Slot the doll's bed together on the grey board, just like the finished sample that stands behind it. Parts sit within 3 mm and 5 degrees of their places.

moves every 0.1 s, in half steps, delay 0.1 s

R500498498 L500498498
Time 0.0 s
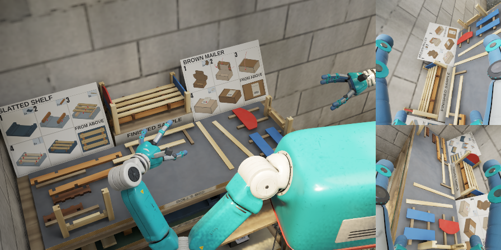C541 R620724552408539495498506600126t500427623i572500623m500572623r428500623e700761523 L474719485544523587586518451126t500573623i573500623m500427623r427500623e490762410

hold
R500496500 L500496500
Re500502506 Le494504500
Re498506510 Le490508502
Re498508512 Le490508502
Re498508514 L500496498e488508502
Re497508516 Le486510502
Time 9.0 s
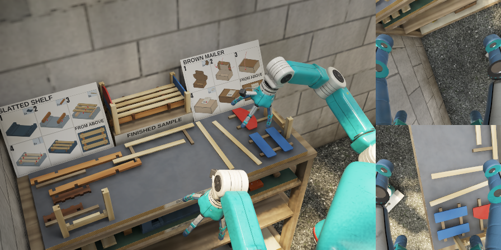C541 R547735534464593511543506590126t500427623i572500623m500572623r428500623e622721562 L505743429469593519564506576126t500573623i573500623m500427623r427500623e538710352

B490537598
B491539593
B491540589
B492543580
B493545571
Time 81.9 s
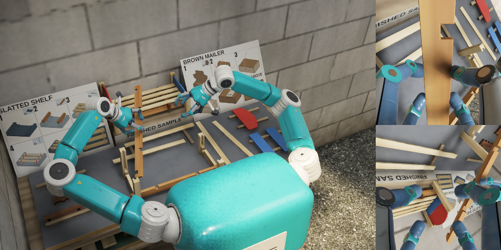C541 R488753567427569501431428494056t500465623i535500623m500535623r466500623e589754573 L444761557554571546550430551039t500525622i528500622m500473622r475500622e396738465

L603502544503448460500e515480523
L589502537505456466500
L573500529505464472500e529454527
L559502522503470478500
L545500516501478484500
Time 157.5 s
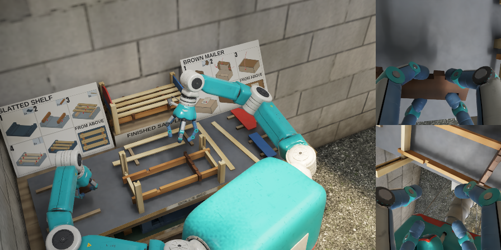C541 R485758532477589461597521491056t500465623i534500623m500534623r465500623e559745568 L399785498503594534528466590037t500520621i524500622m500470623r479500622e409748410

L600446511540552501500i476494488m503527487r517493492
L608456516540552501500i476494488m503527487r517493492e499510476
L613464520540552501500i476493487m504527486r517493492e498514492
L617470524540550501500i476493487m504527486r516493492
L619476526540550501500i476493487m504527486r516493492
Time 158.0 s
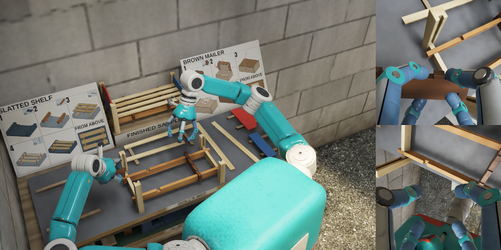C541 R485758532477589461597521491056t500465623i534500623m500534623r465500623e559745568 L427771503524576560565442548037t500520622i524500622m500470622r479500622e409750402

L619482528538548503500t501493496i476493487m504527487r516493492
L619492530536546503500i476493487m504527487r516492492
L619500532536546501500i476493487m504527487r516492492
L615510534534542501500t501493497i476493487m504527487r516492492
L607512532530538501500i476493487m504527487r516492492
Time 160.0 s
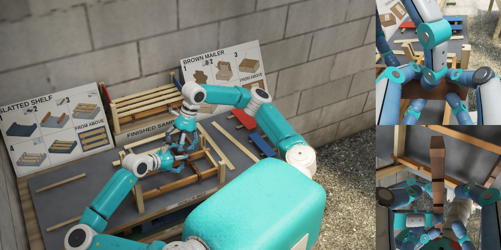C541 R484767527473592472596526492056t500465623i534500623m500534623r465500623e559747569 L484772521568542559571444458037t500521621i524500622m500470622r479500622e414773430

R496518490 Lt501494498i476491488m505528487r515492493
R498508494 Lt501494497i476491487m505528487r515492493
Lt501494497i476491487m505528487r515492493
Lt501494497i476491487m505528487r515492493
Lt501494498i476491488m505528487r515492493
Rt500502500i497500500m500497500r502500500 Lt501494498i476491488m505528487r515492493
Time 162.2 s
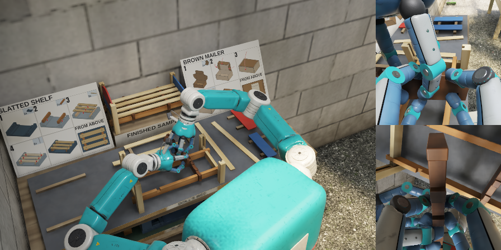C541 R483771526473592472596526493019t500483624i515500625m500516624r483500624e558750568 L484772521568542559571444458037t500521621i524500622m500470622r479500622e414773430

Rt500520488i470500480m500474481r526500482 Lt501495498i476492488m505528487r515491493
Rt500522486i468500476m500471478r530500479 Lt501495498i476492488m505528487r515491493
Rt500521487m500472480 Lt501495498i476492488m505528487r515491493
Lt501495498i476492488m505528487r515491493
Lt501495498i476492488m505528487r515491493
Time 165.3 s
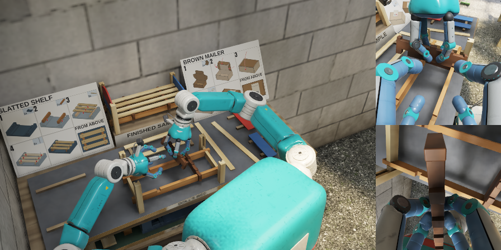C541 R479774525479594474598518489014t500485622i512500623m500513622r485500622e554750566 L460761506560545567572433481055t500534623i534500623m500466623r465500623e409765409

R423554473503522460500 L423476469469456479500
R423560473503522460500 L443486478467454479500
R439556478503518468500 L460496487467454479500
R457550483503514478500 L470504491467454479500
R474538489500508488500 L472512491467452479500
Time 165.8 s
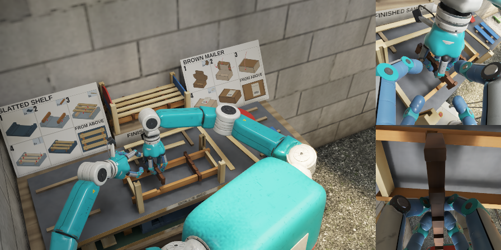C541 R461790518508597477594485471014t500485622i512500623m500513622r485500622e529750546 L442757499540555573553421531055t500534623i534500623m500466623r465500623e409752394

R488524496500504496500t500520488i470499478r529499479 L470516491465452479500
R498512500 L468516493467454479500
L470514495471458481500
L478510493478468485500
L486506496484478491500
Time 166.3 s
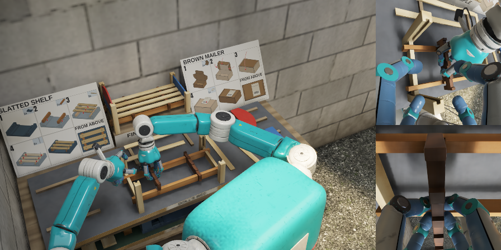C541 R459795517511597477593482468014t500485622i512500623m500513622r485500622e524753540 L434762497522570568516428568055t500534623i534500623m500466623r465500623e410745393

L492502498492488496500
L498500498
hold
hold
hold
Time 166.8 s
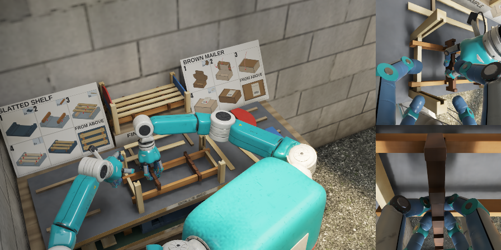C541 R459795517511597477593482468014t500485622i512500623m500513622r485500622e524753540 L432763497519572566509431572055t500534623i534500623m500466623r465500623e410744393

hold
R500498498
R502502500502500498500
R502506502
R500508502502502498500
R500510502
R502508500
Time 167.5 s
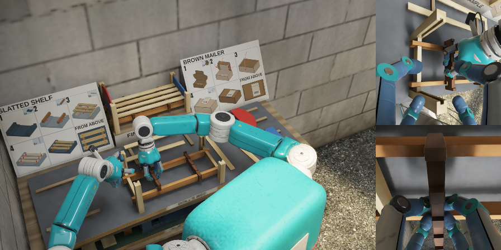C541 R459796518512597477593481468014t500485622i512500623m500513622r485500622e524753539 L432763497519572566509431572055t500534623i534500623m500466623r465500623e410744393

R502508500e500502502
R502508500e500500502
R500508498e500504500
R502506498e500502502
R504502498e502502504
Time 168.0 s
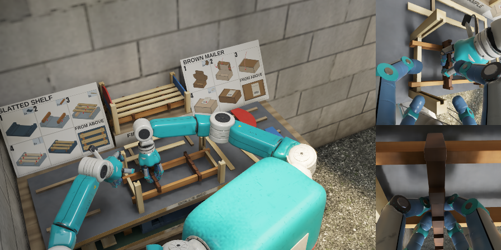C541 R459799518512597478592481467014t500485622i512500623m500513622r485500622e524754540 L432763497519572566509431572055t500534623i534500623m500466623r465500623e410744394

R504498498
R500500498
R496500500
R496498500
R500498500
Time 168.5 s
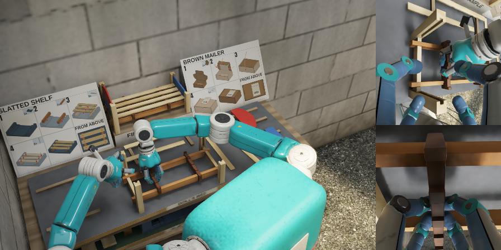C541 R458801518512597478592481467014t500485622i512500623m500513622r485500622e524755540 L432763497519572566509431572055t500534623i534500623m500466623r465500623e410744394

hold
R504500498
R506500496
hold
R502498500
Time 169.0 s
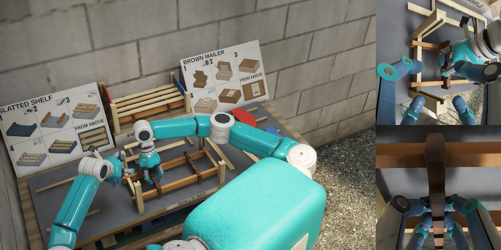C541 R459801518512597478592481467014t500485622i512500623m500513622r485500622e524755540 L432763497519572567509431572055t500534623i534500623m500466623r465500623e410744394

R498500500
R496500500
hold
R502498498
R504502498
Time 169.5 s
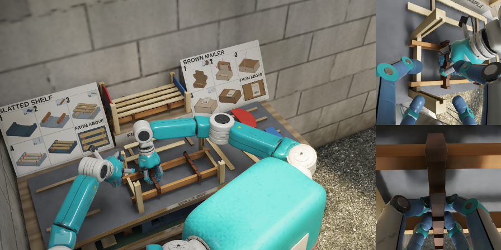C541 R458802518512597478592481467014t500486622i512500623m500513622r485500622e524755539 L432763497519572567509431572055t500534623i534500623m500466623r465500623e410744394

R504506498
R502506498
R500508500
R500506500
hold
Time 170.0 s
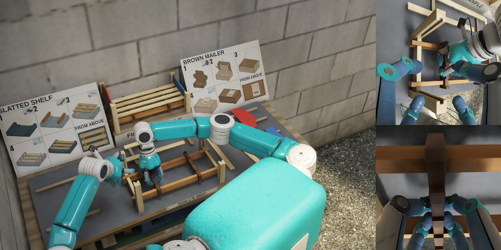C541 R459803518512597478592481467014t500485622i512500623m500513622r485500622e524756540 L432763497519572566509431572055t500534623i534500623m500466623r465500623e410744394

R502498498t500519488i470499478r529499478
hold
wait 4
Rt500512494i480499489m500482490r519499489 L514488498498498502500t500501500i501500500m500499500
Rt500502499i496500499m500497499r504500499 L530476499494494504500
Rt500499500i501500500m500501500r499500500 L554460502488490506500
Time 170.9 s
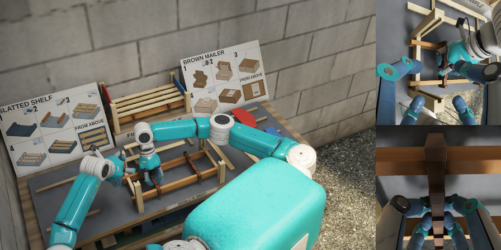C541 R459804518512597478592481467015t500485622i512500623m500513622r485500622e524756540 L434761497518573566508432573055t500534623i534500623m500466623r465500623e410743394

Rt500498500i502500500m500502500r497500500 L572446502484488507500
R500496498t500497499i503500499m500503499r497500499 L588436505482486511500
R502490498t500494500i508500499m500507500r494500500 L594432505480484513500
R502474500t500485500i518500499m500516500r485500500 L590434503482484511500
R506460502502502502500m500515500r487500500 L580440503484484509500
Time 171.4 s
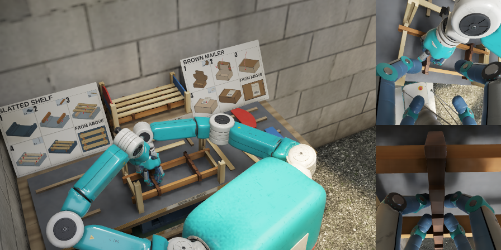C541 R459803518512597478592481467026t500479623i518500623m500519623r480500622e524756540 L455746498504584555503445584056t500535623i535500623m500465623r465500623e413729412

R518448507506508508500t500493500i510500500m500510500r491500500 L558456502488488508500
R532440515510514514500m500504500 L538472501492494504500
R547444526515522521500 L520484501496496502500
R561452530519528527500
R577456537521532533500
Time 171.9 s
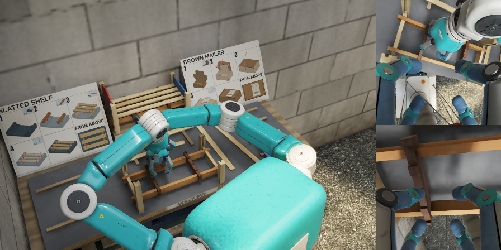C541 R466789523496599486589497454048t500469623i531500623m500531623r469500623e533750551 L466738499496588547498453588056t500535623i535500623m500465623r465500623e422717426

R587458541525536537500e616468574
R595462543523540533500
R597468543517540527500
R600474549511540518500
R604482556504540508500
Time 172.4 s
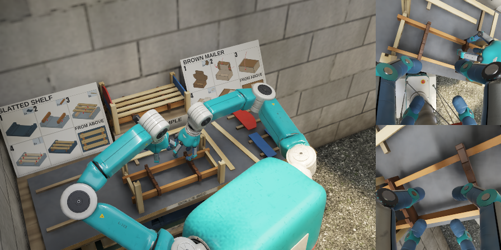C541 R489779536466593512563532429048t500469623i531500623m500531623r469500623e563743569 L466738499496588547498452588056t500535623i535500623m500465623r465500623e422717426

R606486556500540504500
R606490556498540502500
R606488558496542500500
R606484558496542500500
R606478556498542500500
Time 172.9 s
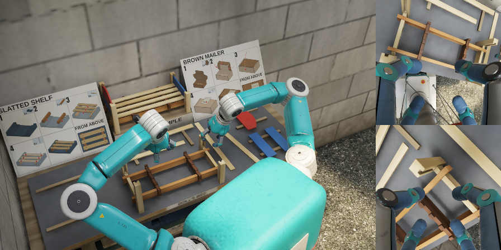C541 R518776553470592523530533410048t500469623i531500623m500531623r469500623e595740573 L466738499496588547498452588056t500535623i535500623m500465623r465500623e422717426

R604474556498542500500
R596474553498538500500
R588476547498536500500
R569480536500528500500
R545486524500518500500
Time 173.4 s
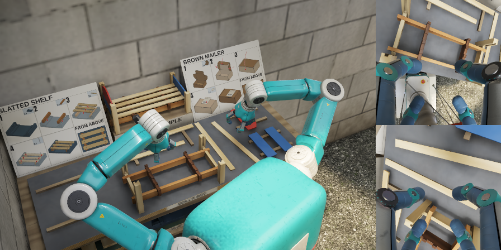C541 R544771567479593531495531405048t500469623i531500623m500531623r469500623e624735564 L466738499496588547498452588056t500535623i535500623m500465623r465500623e422717426

R526490515500510500500
hold
hold
hold
hold
hold
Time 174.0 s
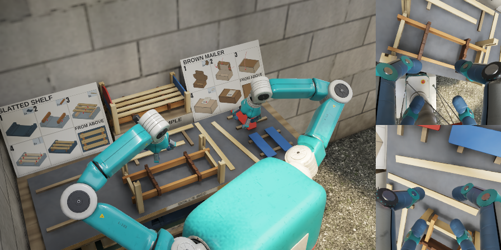C541 R549769570481593532489531405048t500469623i531500623m500531623r469500623e630734560 L466738499496588547498452588056t500535623i535500623m500465623r465500623e422717426

B503500494
B508500479
B514499460
R504500500 B520498446
L502498504 B523497441
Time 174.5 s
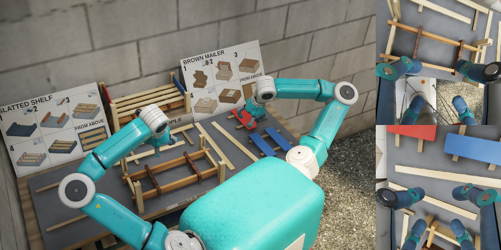C541 R554769572482593534484531406048t500469623i531500623m500531623r469500623e634734557 L467738505499588548503452588056t500535623i535500623m500465623r465500623e419717435

B523496444
L502498498500502500500 B521494456
L500498498 B516492476
R498498500 B508491496
R498494496 L498496494
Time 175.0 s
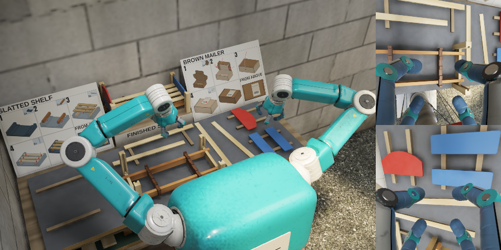C541 R573770576490593536464531412048t500469623i531500623m500531623r469500623e649734543 L474738531510588546523453585056t500535623i535500623m500465623r465500623e412717471

R502494494
L502496496500498500500
L500498500
L500498500500500500500
hold
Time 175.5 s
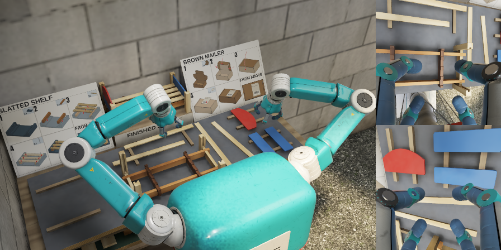C541 R572770577490593536465531411048t500469623i531500623m500531623r469500623e648734546 L473738529509588546521453586056t500535623i535500623m500465623r465500623e412717470

hold
hold
R500500500t500498500i501500500m500502500r498500500 B500500500
R500510500t500490500i510500500m500510500r490500500 L502496498
R500524500t500482500i518500500m500518500r482500500 L502494500500500498500
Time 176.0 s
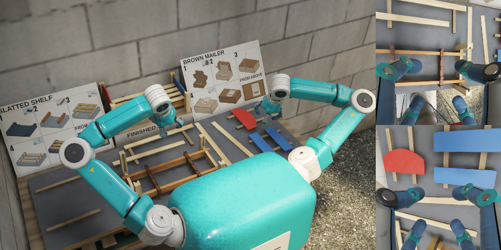C541 R572770577490593536465531411050t500469623i531500623m500531623r468500623e648734546 L474738529509588547521453585056t500535623i535500623m500465623r465500623e412717470

R498542500t500483500i517500500m500517500r483500500 L504492500
R498558502502498500500
R498566504t500496500r495500500 L502494500
R498566504
R496550502
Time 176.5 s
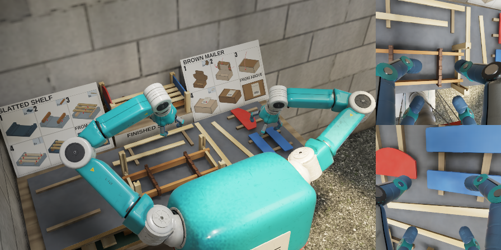C541 R571785578489592537466531411085t500450623i549500623m500549623r451500623e649737546 L474737530510588547521452585056t500535623i535500623m500465623r465500623e412716470

R498532500
R500514498
R502502498502500500500
hold
hold
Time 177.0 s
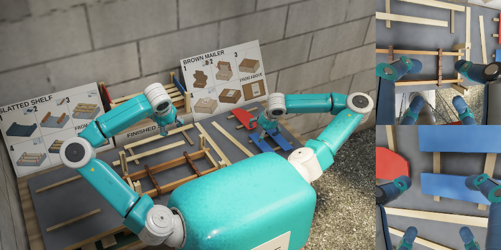C541 R571791578489592537466532411086t500450623i549500623m500549623r451500623e648740547 L474737530510588547521452585056t500535623i535500623m500465623r465500623e412716470

R498504506492500498500
R496516514484500495500
R491530522472500493500
R489540528464498491500
R489548530464498489500
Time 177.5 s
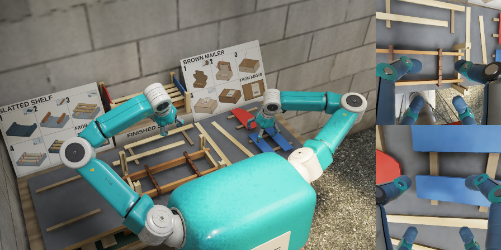C541 R569796581493597522468519407086t500450623i549500623m500549623r451500623e645743552 L474737530510588547521452585056t500535623i535500623m500465623r465500623e412716470

R491552524468500491500
R495546516478500493500
R498538508490500496500
R500526502
R502516498
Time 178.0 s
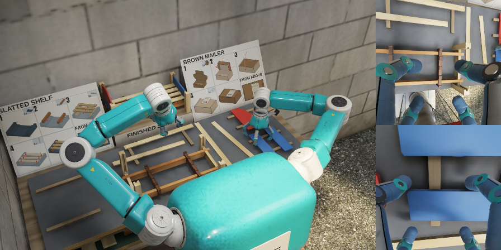C541 R568809586500600501469501405086t500450623i549500623m500549623r451500623e636752560 L474737530510588547521452585056t500535623i535500623m500465623r465500623e412716470

R500508498
hold
hold
hold
Rt500506500i495500500m500494500r505500500
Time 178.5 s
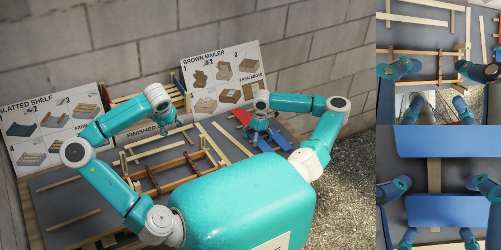C541 R567811586500600502469502405086t500450623i549500623m500549623r451500623e636753560 L474737530510588547521452585056t500535623i535500623m500465623r465500623e412716470

R500496498498500500500
Ri495500500r505500500
R500498500t500505500i495500500m500495500r505500500
R500498500t500505500i495500500m500495500r505500500
Rt500505500i495500500m500495500r505500500
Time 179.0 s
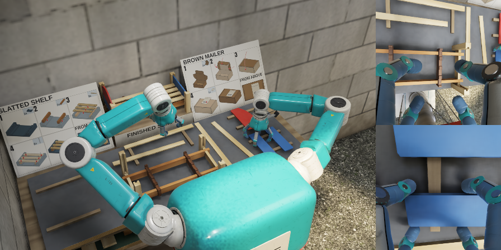C541 R567811586500600501469501405074t500457623i544500623m500544623r456500623e636753560 L474737530510588547521452585056t500535623i535500623m500465623r465500623e412716470

Rt500505500i495500500m500495500r505500500
Rt500499500i495500500m500499500r500500501
Rt500503500m500496500r504500500
Rt500507498i490500498m500489498r512500498
Rt500513497i484500496m500482496r519500495
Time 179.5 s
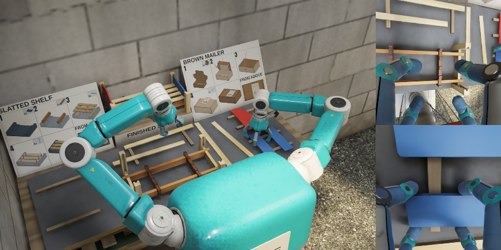C541 R567811586500600501469501405065t500461623i540500623m500540623r460500623e636753560 L474737530510588547521452585056t500535623i535500623m500465623r465500623e412716470

Ri483500496m500482496
hold
Rr516500497
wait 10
R500488498 L502508502
R498476498500500502500e500486498 L504520508
R488462494500500506500e496480500 L505532516
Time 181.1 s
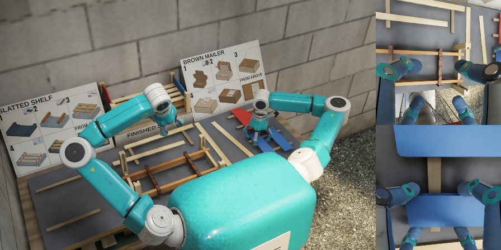C541 R567811586500600501469501405063t500462623i538500623m500538623r462500623e636753560 L474737530510588547521452585056t500535623i535500623m500465623r465500623e412717471

R476452487496498510500 L507538518500500498500
R455446480491498518500 L505536516
R433446472489498526500 L504526512
R415450463487498532500 L502512506
R405454461485496536500 L502502500
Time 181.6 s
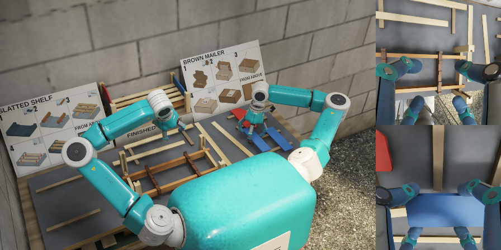C541 R557799582487599496470492405063t500462623i538500623m500538623r462500623e634750561 L475747535510588546520452586056t500535623i535500623m500465623r465500623e412721474

R399454459483496537500
R401456459483498537500
R399456459483498537500e463514519
R401456459485496538500
R399456459485496538500
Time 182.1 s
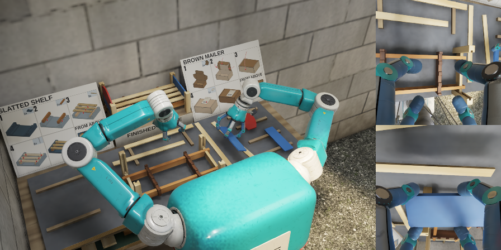C541 R530787570455587480480468407063t500462623i538500623m500538623r462500623e624753567 L475748535510588546520452586056t500535623i535500623m500465623r465500623e412721474

R399458459483498537500
R401458461483498537500
R401458459485496538500
R399456459485496540500e436530512
R399458459485498538500e434532508
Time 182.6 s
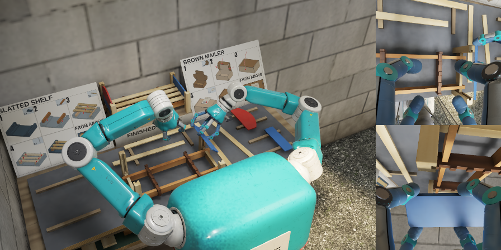C541 R502775559430563466498450413063t500462623i538500623m500538623r462500623e609762572 L475748535510588546520452586056t500535623i535500623m500465623r465500623e412721474

R409462461485498534500e434534504
R421466465487498530500
R443474476491500524500i484499496r516499496
R463482483493500516500i484499496r516499496
R482490491498500508500i484499496r516499496
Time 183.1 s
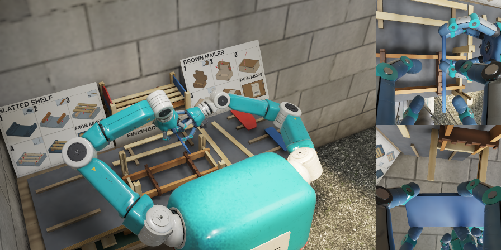C541 R480766550417537458515442420063t500462623i538500623m500538623r462500623e592770572 L475748535510588546520452586056t500535623i535500623m500465623r465500623e412722474

Ri484499496r516499496
Ri484499497r516499497
Ri484499497r516499497
Ri484499496r516499496 L502500500
Ri484499496r516499496 L502508502500500502500
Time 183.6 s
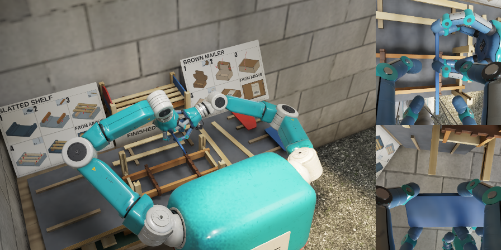C541 R476764548415532457518441421063t500462623i538500623m500538623r462500623e590771572 L475748535510588546520452586056t500535623i535500623m500465623r465500623e412722474

Ri484499496r516499496 L504520506
Ri484498496r516498496 L506532512
Ri484498496r516498496 L505540516502498502500
Ri484498496r516498496 L505540518
Ri484498496r516498496 L505534516
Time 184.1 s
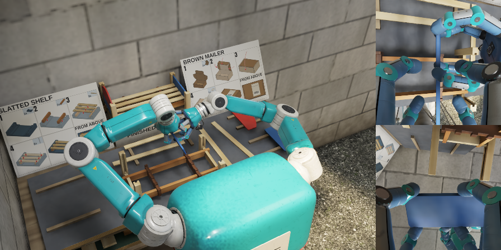C541 R476764548415532457518441421063t500462623i538500623m500538623r462500623e590771572 L476755538509588547520453586056t500535623i535500623m500465623r465500623e412725477

Ri484498496r516498496 L504524512
Ri484498496r516498496 L504514506
Ri484498496r516498496 L502504502
Ri484498496r516498496
Ri484498496r516498496 L500498498
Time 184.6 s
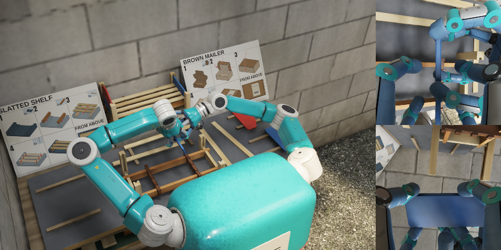C541 R476764548415532457518441421063t500462623i538500623m500538623r462500623e590771572 L477761541508588547520452586056t500535623i535500623m500465623r465500623e413728480

Ri484498496r516498496
Ri484498497r516498496 Lt500496500i496500500m500504500r504500500
Ri484498497r516498496 Li495500500m500505500
Ri484498496r516498496 Lt500496500i495500500r504500500
Ri484498496r516498496 Lt500496500i495500500m500505500r504500500
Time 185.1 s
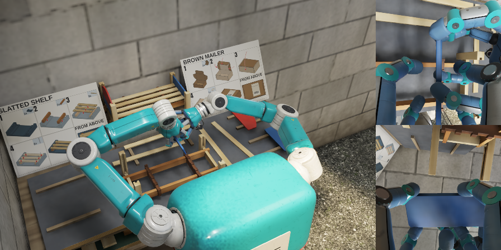C541 R476764548415532457518441421063t500462623i538500623m500538623r462500623e590771572 L477761541508588547520452586051t500532623i532500623m500467623r467500623e413728480

Ri484498496r516498496 Lt500496500i495500500m500505500r504500500
Ri484498496r516498496 Lt500496500i495500500r504500500
Ri484498496r516498496 Lt500496500i495500500m500505500r504500500
Ri484498496r516498496 Lt500496500i495500500m500505500r504500500
Ri484498496r516498496 Lt500496500i495500500r504500500
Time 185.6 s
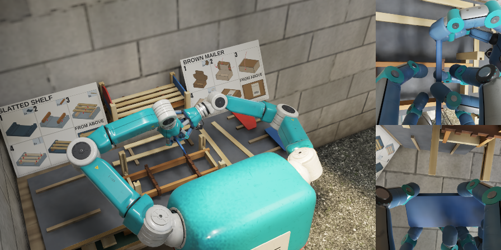C541 R476764548415532457518441421063t500462623i538500623m500538623r462500623e590771572 L477761541508588547520452586039t500526623i526500623m500474623r473500623e413728480

Ri484498496r516498496 Lt500496500i495500500m500505500r504500500
Ri484498496r516498496 Lt500496500i495500500m500505500r504500500
Ri484498496r516498496 Lt500496500i494500500m500505500r504500500
Ri484498496r516498496 Lt500496500i494500500m500505500r504500500
Ri484498496r516498496 Lt500496500i494500500m500505500r504500500
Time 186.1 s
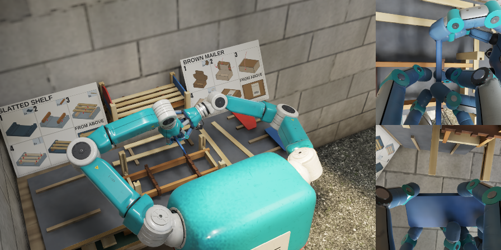C541 R476764548415532457518441421063t500462623i538500623m500538623r462500623e590771572 L477761541508588547520452586028t500521623i519500623m500480623r478500623e413728480

Ri484498496r516498496 Lt500496500i494500499m500505500r504500500
Ri484498496r516498496 Lt500496500i494500499m500505500r504500500
Ri484497496r516498496 Lt500496500i494500500m500505500r504500500
Ri484497496r516497496 Lt500496500i495500500m500505500r504500500
Ri484497496r516497496 Lt500496500i501500500m500505500r505500500
